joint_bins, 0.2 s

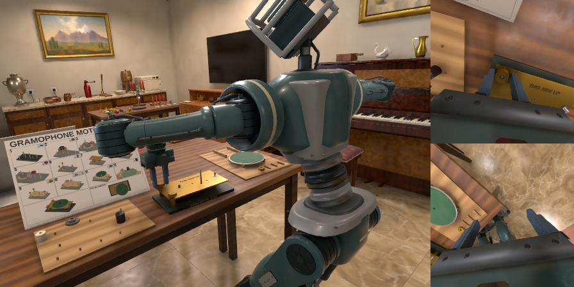R joints 115 99 -102 136 -83 102 -106, 268 -371 975, 0 0 -100, -58 -82 0, 101. L joints 84 66 -94 112 84 -82 46, 414 302 868, 0 0 -100, 0 -100 0, 34. Torso joints 361. Base. Camera -441 705 1272, 76 -59 -28, -63 -78 -6

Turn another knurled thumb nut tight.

128 128 128 128 128 128 128 235 125 127 131 128 127 126 180 79 128 128 128 128
